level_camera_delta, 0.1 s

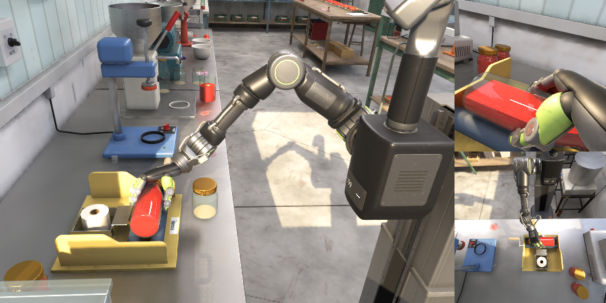R -190 569 751, -17 80 -58, -96 -26 -8, 64, tips 16 8 113, 25 90 112, 6 87 114, -12 85 111, -29 90 95. Camera 658, 1 48 88, 100 -3 0

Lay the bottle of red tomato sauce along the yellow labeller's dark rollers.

R500498501500500500500t500499500i500501500m500501500r500501500l500501500
